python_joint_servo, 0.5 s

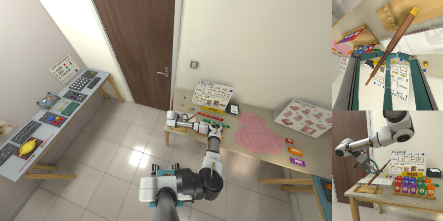R joints 65 31 -95 100 41 -110 53, 585 -246 134, 21 -62 -75, 95 32 0, 6, tips 0 -18 199, 4 4 197, -4 3 199. Torso joints 466. Base. Camera 48 -9 1197, 53 -1 -85, -3 -100 0
arm.servo_j([1.133, 0.535, -1.663, 1.740, 0.709, -1.924, 0.926])
arm.gripper.move(0.006)
arm.move_thumb(0.000, -0.018, 0.199)
arm.move_index(0.004, 0.004, 0.197)
arm.move_middle(-0.004, 0.003, 0.199)
torso.move(0.466)
base.move(0.000, 0.000, 0.000)

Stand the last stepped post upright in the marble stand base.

arm.servo_j([1.183, 0.579, -1.922, 1.788, 0.362, -1.925, 0.827])
arm.gripper.move(0.033)
arm.move_thumb(0.001, 0.010, 0.188)
arm.move_index(-0.024, -0.014, 0.182)
arm.move_middle(0.021, -0.023, 0.181)
